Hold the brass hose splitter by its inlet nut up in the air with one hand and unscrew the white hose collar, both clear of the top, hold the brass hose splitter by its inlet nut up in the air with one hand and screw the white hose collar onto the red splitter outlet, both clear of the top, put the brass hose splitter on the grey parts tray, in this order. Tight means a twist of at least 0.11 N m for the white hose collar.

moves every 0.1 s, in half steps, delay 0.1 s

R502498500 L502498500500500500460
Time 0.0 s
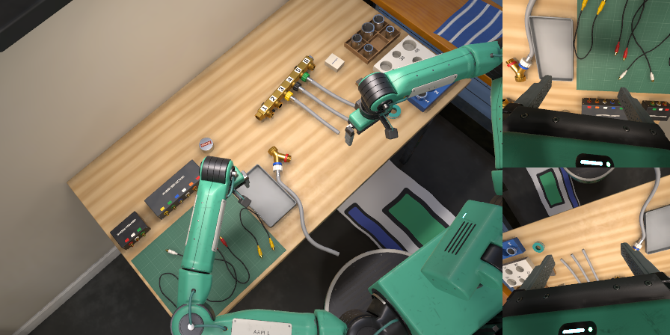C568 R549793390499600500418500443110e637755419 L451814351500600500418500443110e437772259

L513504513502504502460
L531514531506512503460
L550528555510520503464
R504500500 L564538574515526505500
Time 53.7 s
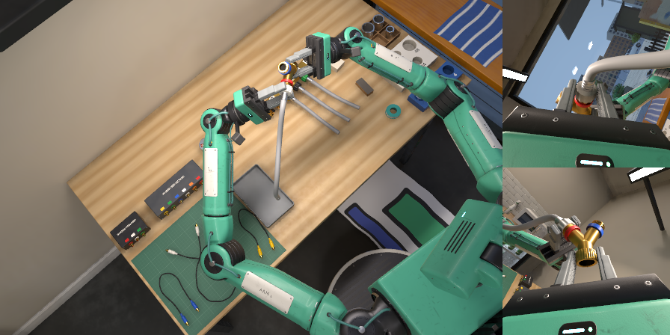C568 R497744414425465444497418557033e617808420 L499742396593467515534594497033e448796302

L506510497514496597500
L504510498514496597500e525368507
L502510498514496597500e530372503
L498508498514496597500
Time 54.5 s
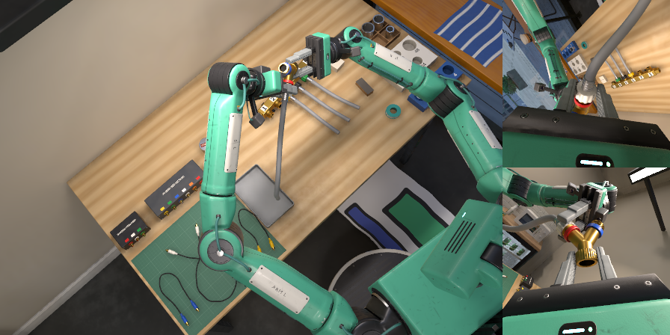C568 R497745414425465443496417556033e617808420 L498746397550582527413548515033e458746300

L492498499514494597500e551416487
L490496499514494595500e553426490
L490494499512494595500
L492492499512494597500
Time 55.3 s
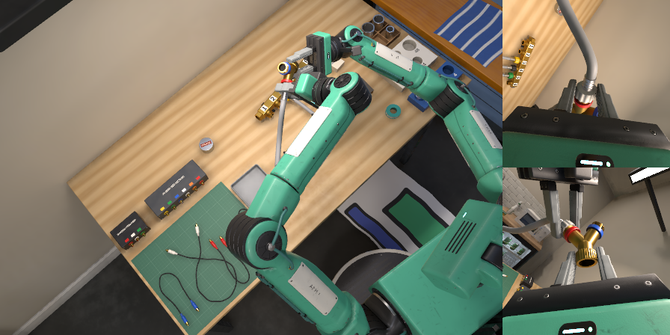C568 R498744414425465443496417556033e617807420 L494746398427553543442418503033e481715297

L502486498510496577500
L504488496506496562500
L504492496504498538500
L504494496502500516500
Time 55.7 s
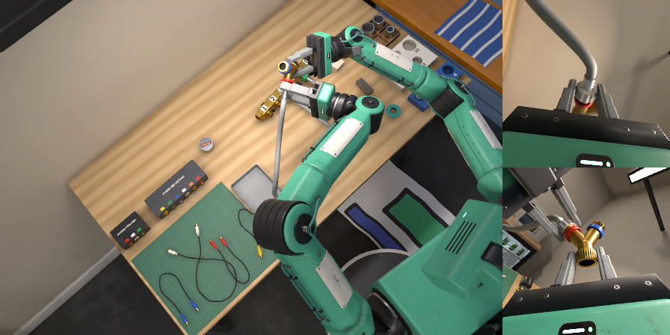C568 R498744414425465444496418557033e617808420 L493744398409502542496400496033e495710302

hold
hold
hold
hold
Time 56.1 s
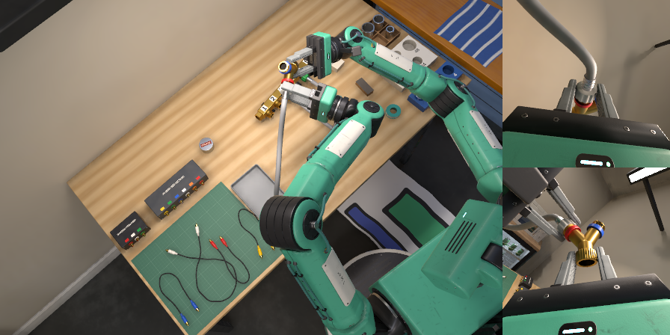C568 R498744414425464444497418557033e617808420 L493743397409495542503400495033e497709303

hold
L502496496500500498517
hold
hold
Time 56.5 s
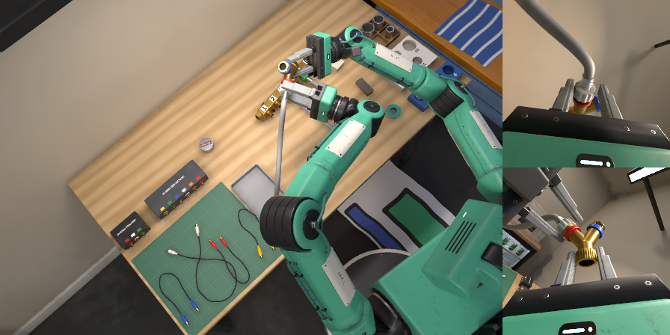C568 R498745414425465444496417556033e617808420 L494743397409495541503400495050e497709303

hold
hold
L498502498498502482500
L498506498495502454500
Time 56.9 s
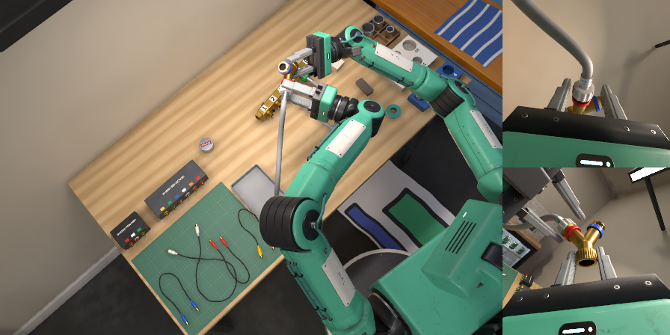C568 R498744414425466444496417556033e617808420 L494743398409497542502400495050e497709302

L498508496490504427500
L499510494488506405500
L502510496487506389500
L506510497484506383500
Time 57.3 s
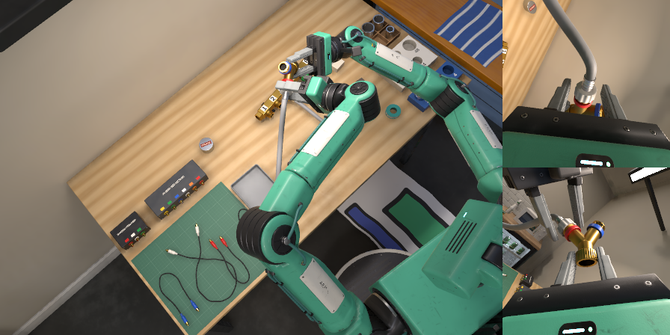C568 R498744414425466444496417556033e617808420 L494745397424549542447415503050e485713298

L508510497484506383500
L510508497486506383500
L512504497486506381500
L514502495484506381500
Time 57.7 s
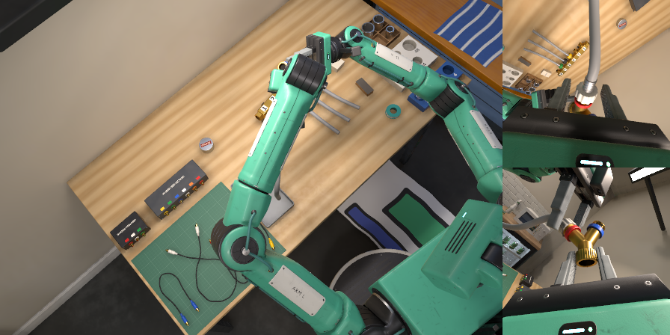C568 R498744414425466444496417556033e617808420 L496747397490593536402485512050e469727297

L514500495484506383500
L514496497484506383500e452612525
L512492497482506381500e458620522
L512490497482504381500e460634518
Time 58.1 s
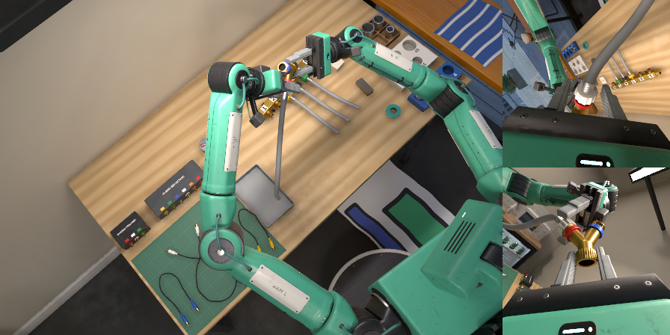C568 R497744414425466444496417556033e617807420 L499746397566571524425565513050e457748301

L510490497482504381500e465650514
L508488497482504381500e475660509
Re492502499 L504488500482504383500e486664501
L502486500482504387500e500664496
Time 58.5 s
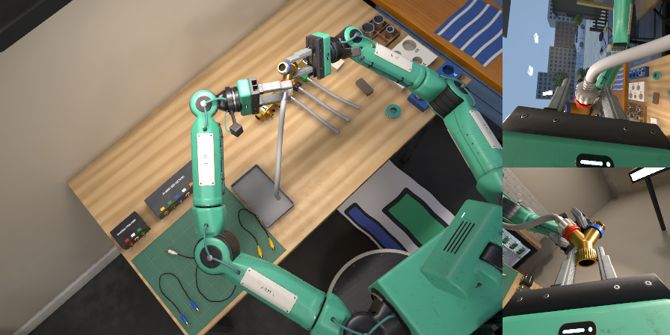C568 R497745414425466444496417556033e617808420 L499743397599499517501600502050e449777302

L500488498486504401500e514650499
L500494498488504419476e524628504
L500496498493502448500
L504500498496502478500
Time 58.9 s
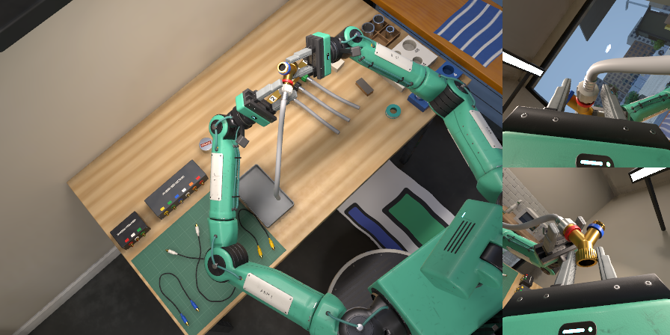C568 R497744414425466444496417556033e617807420 L498741397579441518561579492040e450807301

hold
hold
L506498497503500514492
L508500497505500534500
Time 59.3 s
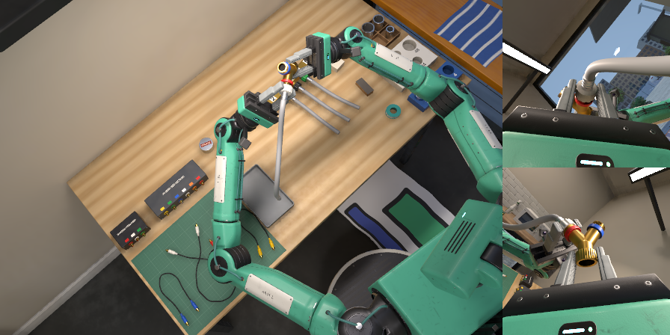C568 R497744414425465444496417556033e617808420 L498741397576438518564576491033e451812301

L510502497510500557500
L510506495512498575500
L510508495513498587500
L508510497514498595500e507358511
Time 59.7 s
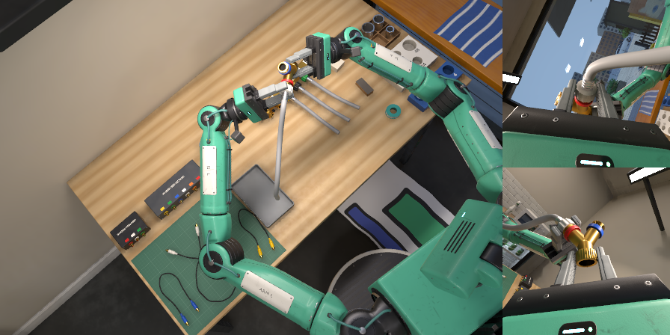C568 R497745414425464444497418557033e617808420 L499742397596476516525597499033e448796301

L506510497514498597500
L504510498514498599500
L500512498514496599500
L498510498514496599500
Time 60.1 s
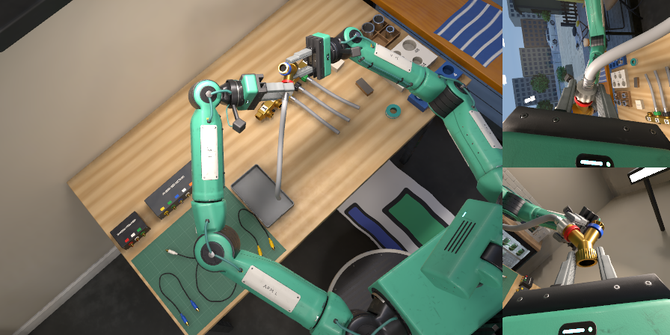C568 R497745414425465444496418557033e617808419 L499745397589541519456589509033e451767303

L496508498512496597500e542392496
L494506499512496597500e545396491
L492504499512496599500
L490502499512494599500
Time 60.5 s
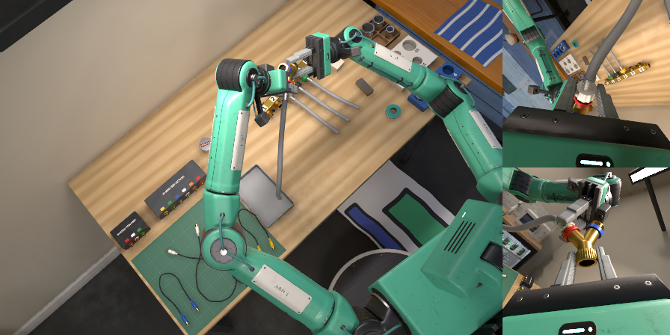C568 R497745414425465443496417556033e617808420 L498746397541587529409538514033e458744300

L490500499512494597500
L490496499514494597500
L490494499514496597500
L492492499512496597500e562436498
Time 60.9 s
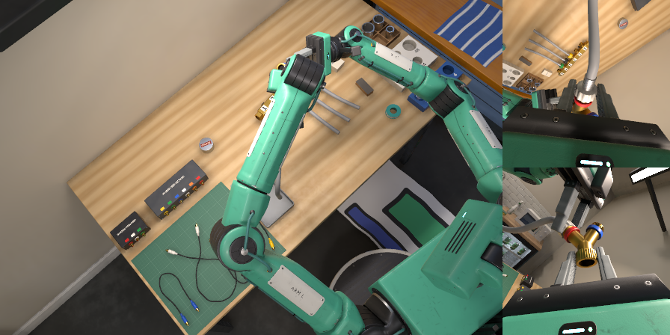C568 R498744414425466443496417556033e617807420 L495747398473588538406466511033e468727297

L494490499512494595500
L498486498512494595500
L500486498512496593500
L500486496511496589500
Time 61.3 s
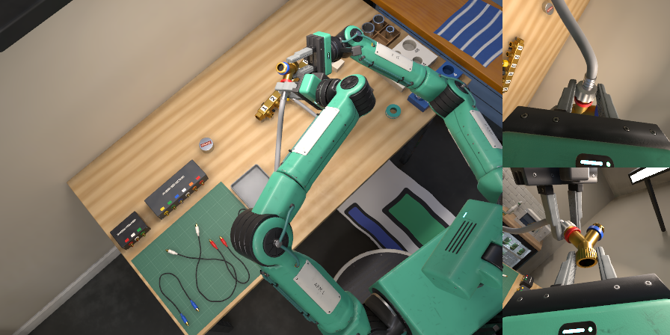C568 R498744414425465443496417556033e617807420 L493745398422545542451413502033e482715297

L502486496510496575500
L504488496506498560500
L504492496504498536500
L503494494502500516500
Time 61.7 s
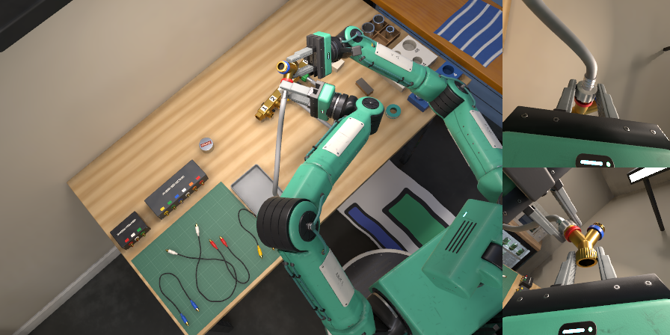C568 R498744414425465444496418557033e617808420 L493744398409498542500400496033e495709302

hold
hold
hold
hold
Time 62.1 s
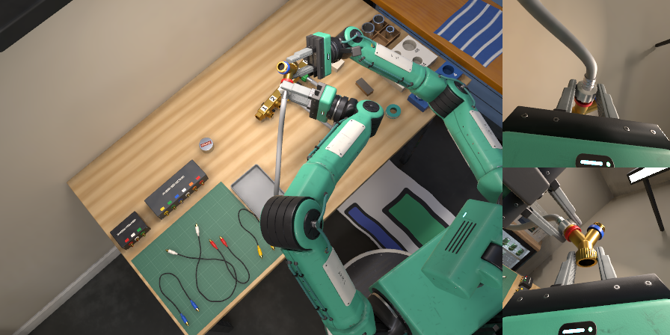C568 R498744414425465444497418557033e617808420 L493743398409495542503400495033e497709303

hold
L502498496502500498517
hold
hold
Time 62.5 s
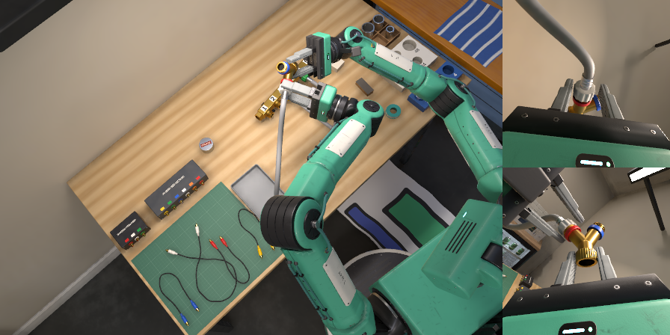C568 R498745414425465444496417556033e617808420 L493743398409495542503400495050e497709303

hold
hold
L500502498496502478500
L498504498493502452500
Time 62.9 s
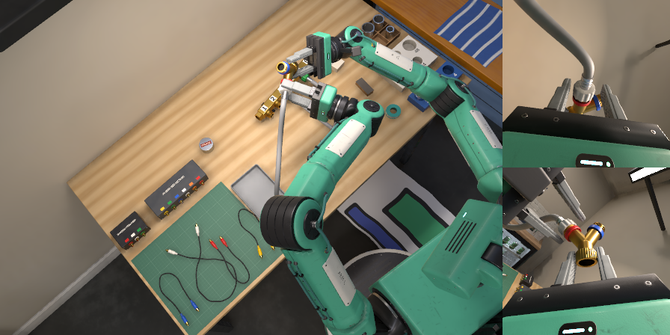C568 R498744414425466444496417556033e617807420 L493743398409497542501400495050e497709303

L496508496490504423500
L500512496488506403500
L502512496487506389500
L506510495484506385500
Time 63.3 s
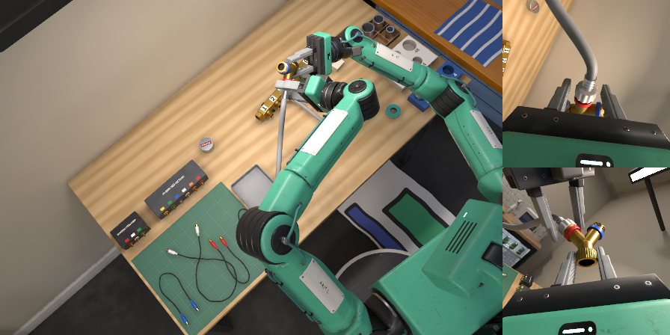C568 R498744414425466444496417556033e617807420 L494745398425551542445416503050e485713298

L508508497484506383500
L512508497484506381500
L514506497484504381500
L514502497484504383500
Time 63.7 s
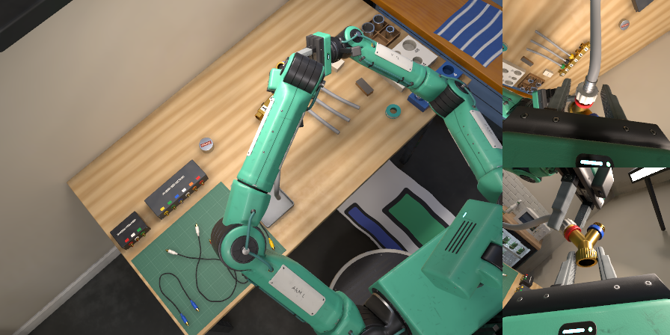C568 R498744414425466444496417556033e617807420 L496747398493593535402487513050e469727298

L514498497484504383500
L514496495484506381500
L514492495484504381500e454626521
L512490497482504381500e461632514
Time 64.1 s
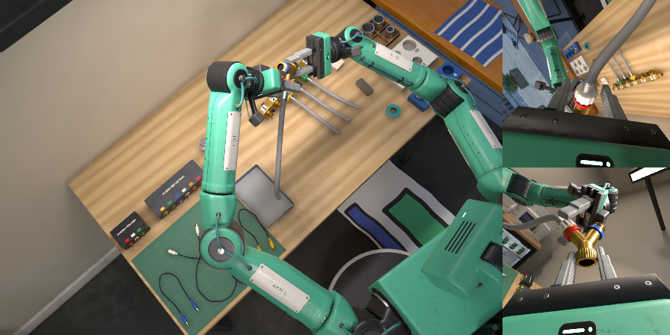C568 R497744414425466444496417556033e617807420 L499746397568570523427567512050e457749302

L510488497482504381500e467644509
L506486497482504383500e474656505
L504486498482504383500e486664501
L502486498482504387500
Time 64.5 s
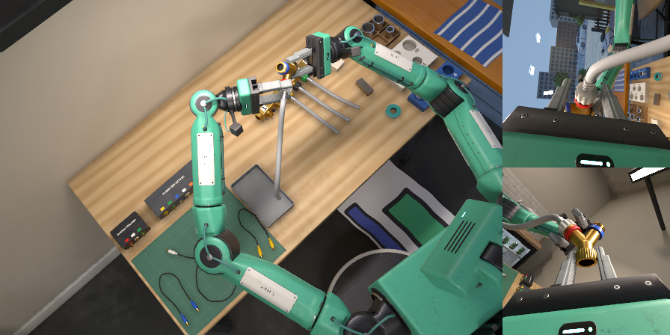C568 R497744414425466444496417556033e617807420 L499742397599497517502600502050e449777302

L498492500484502401500
L498490500488502423476
L502496498493502452500
hold
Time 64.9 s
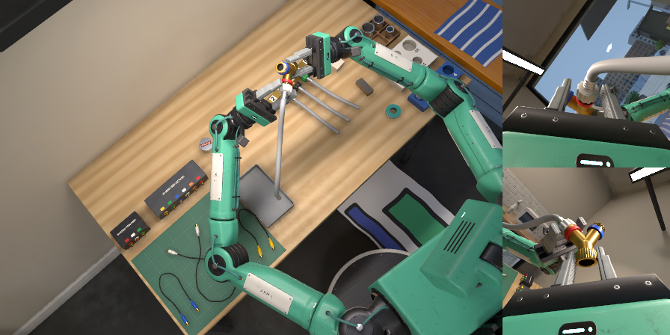C568 R497744414425466444496417556033e617807420 L498740397578441519562578491038e450808301

hold
hold
L506498497502500516492
L508500497506500536500e489440507
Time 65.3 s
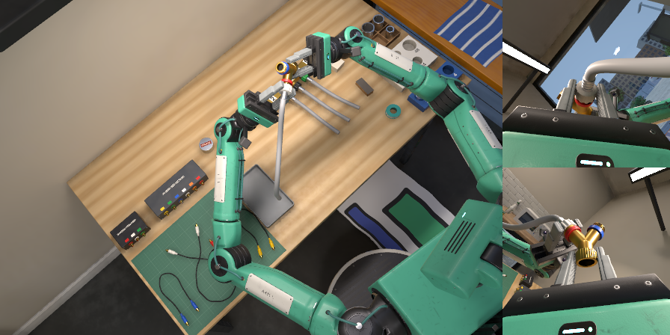C568 R497744414425465444496417556033e617808420 L498741397576438519564576491033e451812301

L510502495510500559500e485402508
L512506495512500577500e491384513
Re494500499 L510508497513498589500e500368516
L508512497514498595500e510362515
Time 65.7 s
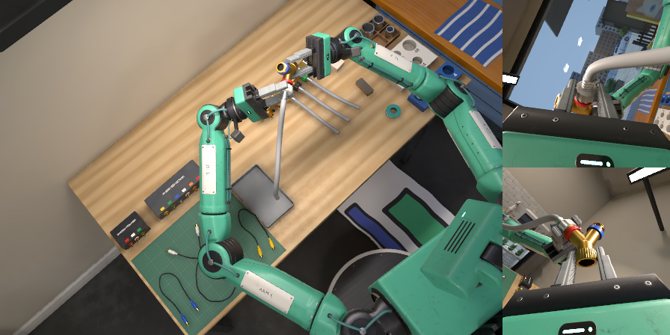C568 R497744414425464444497418557033e617808420 L499742397596478516523597498033e448794301

L506512497514498597500e520366514
L504512498514498597500e529374511
L500512498514498597500e535382508
L498510498512496599500e540386502
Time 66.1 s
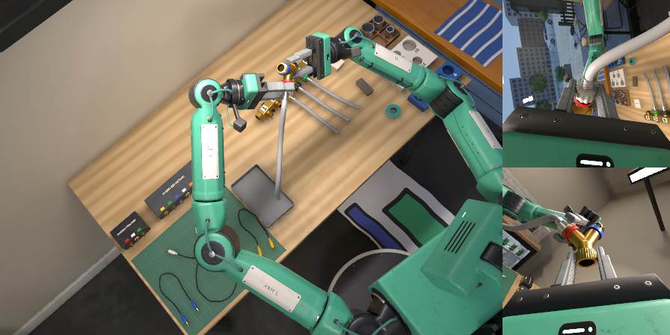C568 R497745414425465444496418557033e617808419 L499745397588543520455589509033e451766303

L496508498512496599500e542392496
L494508499512496599500e546400493
L492504499514496597500
L490502501514496597500
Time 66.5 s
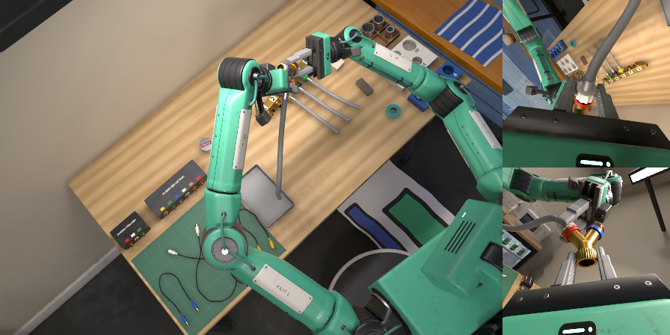C568 R497745414425465443496417556033e617808419 L498747398538588529408536514033e459743301

L490500501512496597500
L490496499512494597500
L492494499514494597500
L492490499514496597500e562438498
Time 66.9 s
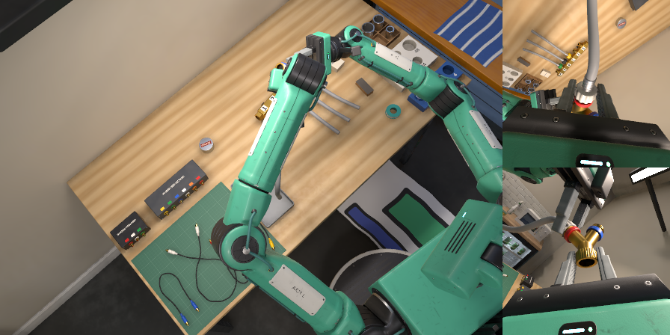C568 R498744414425466443496417556033e617808420 L495747398471588538407465511033e469727298

L494488499512496595500e567442503
L496486498512496595500
L498486498512496593500
L500486496511496589500
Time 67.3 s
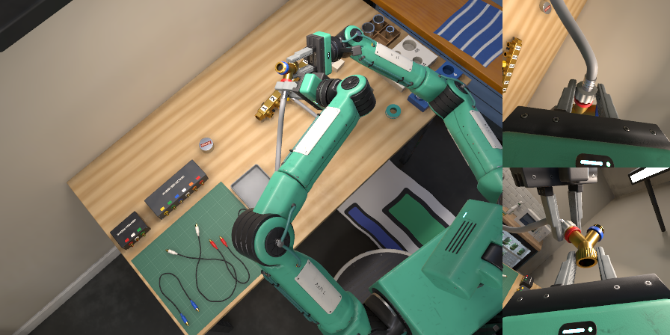C568 R498744414425465443496417556033e617808420 L493745398421544543453412502033e483714297

L502486496510496573500
L504488496508496557500
L504492496503498534500
hold
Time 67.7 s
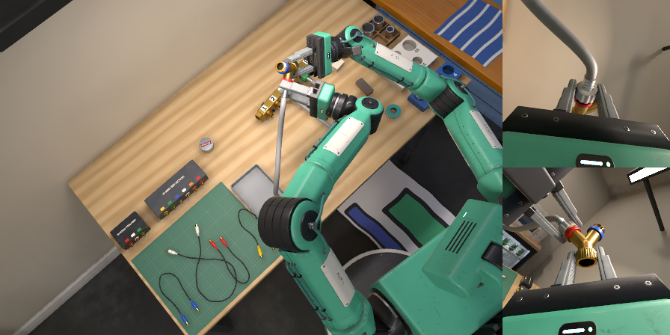C568 R498744414425465444496418557033e617808420 L493743398409497542501400495033e496709302

hold
hold
hold
hold
L504498496500500500517
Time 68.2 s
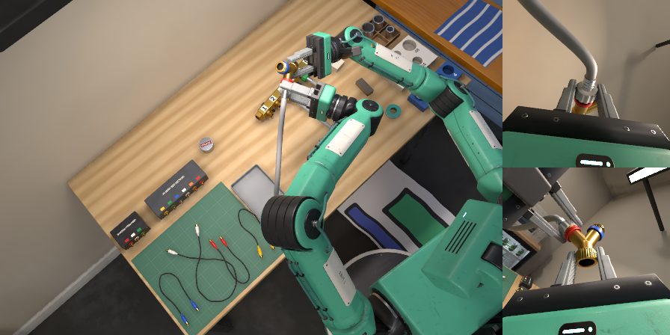C568 R498744414425464444496418557033e617808419 L493743398409495542503400495033e497709303

hold
hold
L500498498
L500500498500500496500
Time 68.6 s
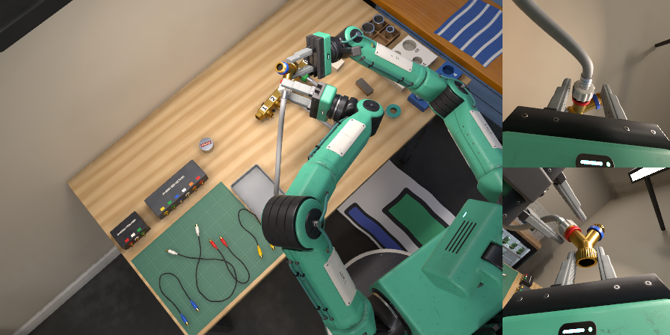C568 R498745414425466444496417556033e617808420 L493743398409495542503400495050e498708303

L498502498498502476500
L498506496495504448500
L497510494490504421500
L500512496488504401500
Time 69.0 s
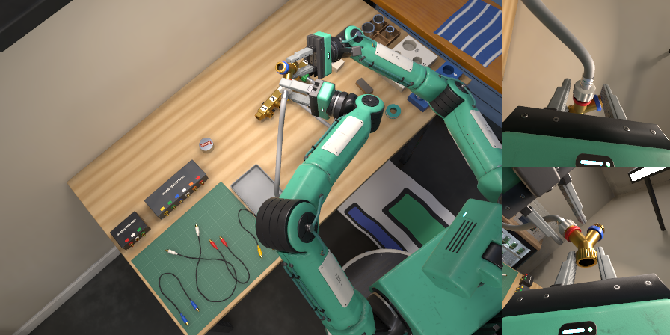C568 R498744414425465444496417556033e617808420 L493744399410512543485401497050e493709301

L504512498487506389500
L506512497484506383500
L510510495484506381500
L512508497486506381500
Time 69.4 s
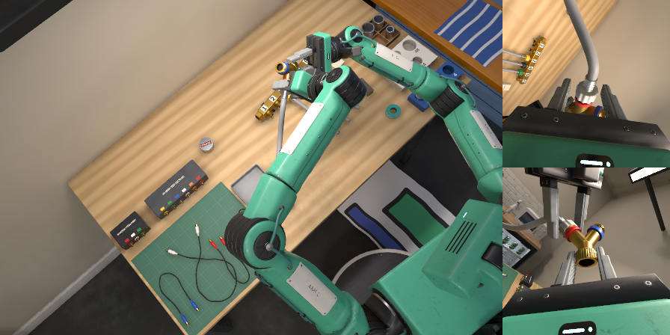C568 R498744414425466444496417556033e617808420 L494746398447575540421440508050e476719297

L514504497486506383500
L514500497484506383500
L516498494482506383500
L514496495482504381500e452616525
